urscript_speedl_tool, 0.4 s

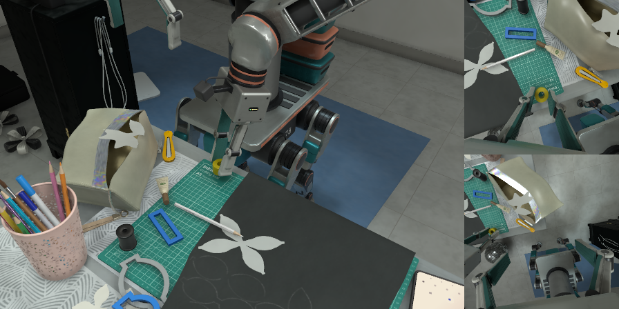R -170 395 803, 0 100 0, -81 0 59, 144. L -19 575 637, -24 97 -10, -41 0 91, 30. Camera 619, 0 66 75, 100 0 0

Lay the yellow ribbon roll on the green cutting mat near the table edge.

speedl(in_tool([0.000, 0.000, 0.000, 0.00, 0.00, 0.00]), a=5) # right
rq_move(0) # right
speedl(in_tool([-0.004, -0.001, 0.025, 0.00, 0.00, 0.00]), a=5) # left
rq_move(255) # left
